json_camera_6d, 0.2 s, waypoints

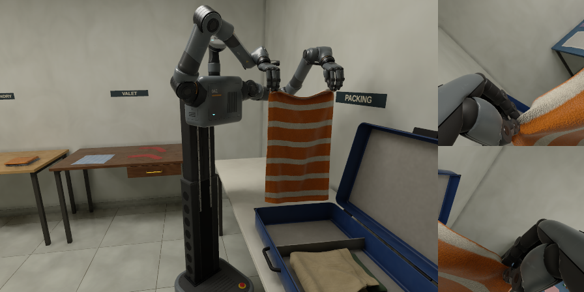R 247 -258 1123, 5 100 -2, 17 -3 -99, 0, tips 16 43 121, 24 57 125, 6 58 126, -13 50 121. L 526 -271 1161, 5 100 1, -6 -1 100, 0, tips 19 -46 121, 25 -60 125, 6 -58 126, -13 -51 121. Base. Camera 723, -2 -97 -25
{"right": {"position": [0.247, -0.258, 1.123], "rotation": [0.985, -0.050, 0.168, 0.167, -0.029, -0.986], "gripper": 0.000, "thumb": [0.016, 0.043, 0.121], "index": [0.024, 0.057, 0.125], "middle": [0.006, 0.058, 0.126], "ring": [-0.013, 0.050, 0.121]}, "left": {"position": [0.526, -0.271, 1.161], "rotation": [-0.997, 0.048, -0.056, -0.057, -0.008, 0.998], "gripper": 0.000, "thumb": [0.019, -0.046, 0.121], "index": [0.025, -0.060, 0.125], "middle": [0.006, -0.058, 0.126], "ring": [-0.013, -0.051, 0.121]}, "base": [0.000, 0.000, 0.000]}

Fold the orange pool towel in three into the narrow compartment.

{"right": {"position": [0.247, -0.259, 1.123], "rotation": [0.985, -0.051, 0.168, 0.166, -0.030, -0.986], "gripper": 0.000, "thumb": [0.022, 0.072, 0.106], "index": [0.023, 0.036, 0.115], "middle": [0.006, 0.045, 0.119], "ring": [-0.013, 0.050, 0.121]}, "left": {"position": [0.526, -0.271, 1.162], "rotation": [-0.997, 0.049, -0.055, -0.055, -0.007, 0.998], "gripper": 0.000, "thumb": [0.022, -0.072, 0.106], "index": [0.023, -0.037, 0.115], "middle": [0.006, -0.045, 0.119], "ring": [-0.013, -0.051, 0.121]}, "base": [0.000, 0.000, 0.000]}
